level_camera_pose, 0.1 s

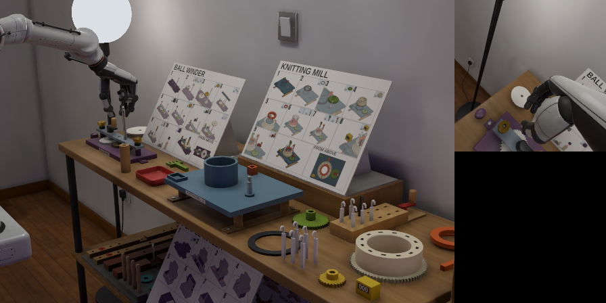R -391 533 2204, 1 100 0, 68 0 73, 27, tips 22 42 175, 33 90 177, 9 91 176, -14 57 93, -30 55 84. Base. Camera 638, -1 30 96, 100 2 0
R402633801501600500568500573027t500500500i500500500m500500500r500500500l500500500 B500500500

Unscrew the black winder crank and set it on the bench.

R398633793500600499565500576019t501513497i499495499m499495499r500500498l501501498
